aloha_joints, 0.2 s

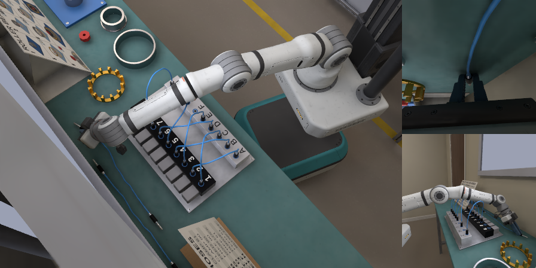R joints -5 68 37 -42 57 -105, 902 -56 16, 41 -53 -74, 79 61 0, 13. Torso joints 412. Base. Camera 760 547 1195, -16 -35 -92, -93 37 2
[-0.083, 1.185, 0.642, -0.736, 0.997, -1.835, 0.12, 0.412, 0.000, 0.000, 0.000]

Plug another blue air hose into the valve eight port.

[-0.082, 1.188, 0.639, -0.736, 0.997, -1.836, 0.00, 0.412, 0.000, 0.000, 0.000]
